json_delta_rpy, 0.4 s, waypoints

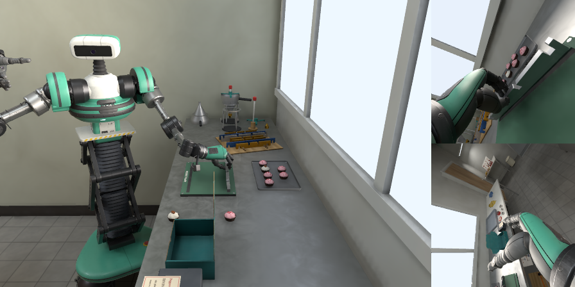R 426 -341 526, 68 73 -4, 66 -63 -40, 96, tips 15 -12 123, 21 106 124, 4 106 125, -13 107 122, -28 104 102. L 585 397 60, -24 55 -80, -47 -78 -40, 5, tips 16 -36 124, 25 -57 125, 6 -56 125, -10 -43 56, -22 -42 51. Base. Camera 1718 -299 660, -82 46 -35, 49 87 0

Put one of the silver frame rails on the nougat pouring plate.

{"right": {"position": {"x": 0.2, "y": 0.3, "z": 0.8}, "rotation": {"roll": -0.1, "pitch": 0.0, "yaw": -0.2}}, "left": {"position": {"x": -2.0, "y": -3.5, "z": -2.0}, "rotation": {"roll": 5.3, "pitch": -0.9, "yaw": 0.0}, "grip": 0.00, "thumb": {"thumb_x": 2.7, "thumb_y": -18.9, "thumb_z": -7.6}, "index": {"index_x": -2.9, "index_y": 11.7, "index_z": -4.9}, "middle": {"middle_x": -0.4, "middle_y": 6.2, "middle_z": -3.1}, "ring": {"ring_x": -0.4, "ring_y": 0.5, "ring_z": -0.2}, "little": {"little_x": 0.4, "little_y": 0.0, "little_z": -0.1}}, "base": {"forward": 0.1, "left": -0.1, "turn_left": 0.0}}
